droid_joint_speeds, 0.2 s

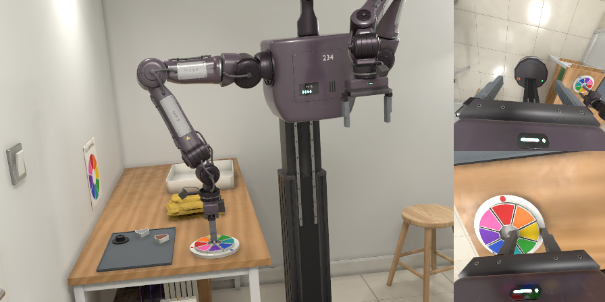R joints -10 97 -66 123 -16 -25 16, 139 -387 34, 0 0 -100, -99 11 0, 51. L joints 159 11 -136 123 -31 44 -163, 372 55 402, 0 0 -100, 0 -100 0, 110. Torso joints 832. Base. Camera 1740 -552 678, -96 14 -22, 16 98 -8

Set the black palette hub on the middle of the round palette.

[-0.01, 0.46, -0.05, 0.27, 0.12, 0.18, -0.09, 0.60, 0.00, 0.00, 0.00, 0.00, 0.00, 0.00, 0.00, 0.00, -0.001, 0.000, 0.000, 0.00]
